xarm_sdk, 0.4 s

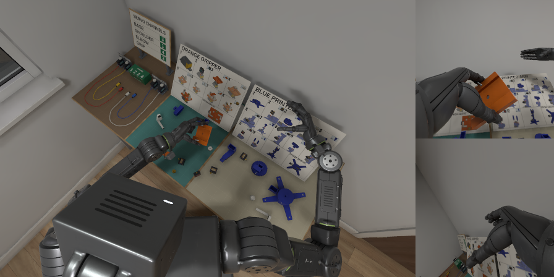R 463 -388 393, 48 87 -12, 85 -43 29, 81, tips 13 -10 103, 18 89 104, 3 90 105, -11 90 102, -24 88 86. L 464 -93 294, 5 -81 -59, -80 32 -51, 72, tips 12 3 105, 20 -83 106, 6 -80 106, -8 -34 48, -18 -34 43. Base. Camera 76 -129 1049, 44 1 -90, -4 -100 -4
right.set_servo_cartesian([462.6, -387.6, 392.7, 112.8, -71.4, 129.1])
right.set_gripper_position(850)
right.move_thumb(12.5, -10.4, 103.3)
right.move_index(17.8, 89.0, 104.3)
right.move_middle(3.3, 89.6, 105.3)
right.move_ring(-10.6, 89.9, 102.2)
right.move_little(-23.6, 87.9, 85.8)
left.set_servo_cartesian([464.5, -93.5, 294.3, -139.3, -39.0, -140.4])
left.set_gripper_position(760)
left.move_thumb(12.4, 2.9, 105.0)
left.move_index(19.9, -83.3, 106.2)
left.move_middle(5.7, -80.3, 105.6)
left.move_ring(-8.2, -34.3, 47.7)
left.move_little(-18.0, -33.8, 43.5)
base.move(0.0, 0.0, 0.0)

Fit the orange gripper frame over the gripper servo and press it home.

right.set_servo_cartesian([462.6, -387.3, 392.8, 112.8, -71.3, 129.2])
left.set_servo_cartesian([491.4, -80.0, 319.9, -137.2, -49.2, -136.7])
left.set_gripper_position(599)
left.move_thumb(12.8, -6.6, 106.5)
left.move_index(19.6, -79.7, 106.8)
left.move_middle(5.7, -73.7, 105.5)
left.move_ring(-8.3, -34.0, 48.2)
left.move_little(-17.7, -33.8, 43.5)
base.move(0.0, -0.2, 0.0)
